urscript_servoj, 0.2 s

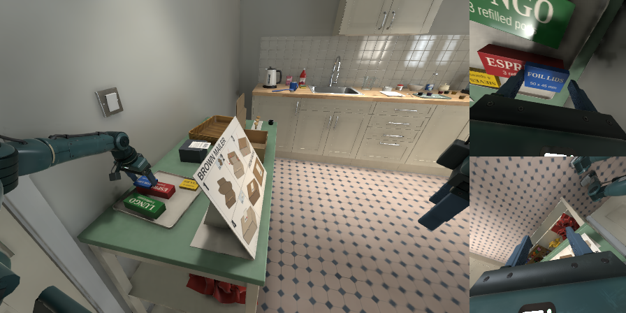R joints 136 44 -123 103 123 -77 -13, 451 -197 271, 7 13 -99, -87 49 0, 70. L joints 98 68 -120 60 107 -56 -8, 515 591 51, 28 2 -96, -8 100 0, 86. Torso joints 407. Base. Camera 112 34 509, 80 33 -51, 38 -92 0
servoj([2.3670, 0.7728, -2.1539, 1.7923, 2.1392, -1.3441, -0.2309]) # right
rq_move(93) # right
servoj([1.7049, 1.1920, -2.0958, 1.0442, 1.8653, -0.9761, -0.1438]) # left
rq_move(57) # left
set_torso([0.407])
set_base([0.000, 0.000, 0.0000])

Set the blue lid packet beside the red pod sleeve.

servoj([2.3677, 0.7737, -2.1538, 1.7930, 2.1393, -1.3445, -0.2308]) # right
servoj([1.7292, 1.2025, -2.0916, 1.0621, 1.8446, -0.9985, -0.1302]) # left
rq_move(56) # left
set_base([0.000, 0.000, 0.0001])
